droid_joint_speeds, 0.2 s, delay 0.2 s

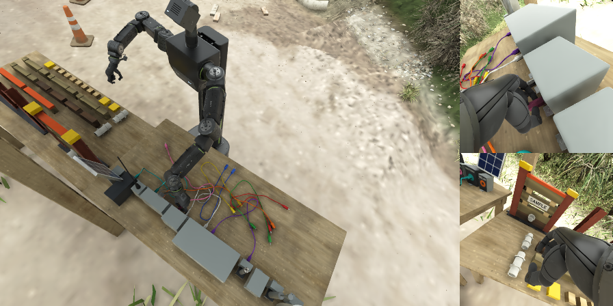R joints 106 106 -114 130 79 -46 27, 384 -350 172, -2 26 -97, 100 8 0, 15, tips 14 20 91, 14 59 92, 6 37 62, -8 34 56, -18 33 50. L joints 77 45 -106 47 66 -63 124, 611 513 38, 29 -9 -95, 20 -97 15, 2, tips 9 -29 89, 15 -51 93, 5 -38 53, -9 -35 47, -18 -35 43. Torso joints 751. Base. Camera 754 871 1182, -43 -31 -85, -69 72 9

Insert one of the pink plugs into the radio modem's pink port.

[0.00, 0.00, 0.00, 0.00, 0.00, 0.00, 0.00, 0.81, 0.000, 0.000, 0.000, 0.000, 0.000, 0.000, 0.000, 0.000, 0.000, 0.000, 0.000, 0.000, 0.000, 0.000, 0.000, 0.00, 0.00, 0.00, 0.00, 0.00, 0.00, 0.00, 1.00, 0.000, 0.000, 0.000, 0.000, 0.000, 0.000, 0.000, 0.000, 0.000, 0.000, 0.000, 0.000, 0.000, 0.000, 0.000, 0.000, 0.000, 0.000, 0.00]
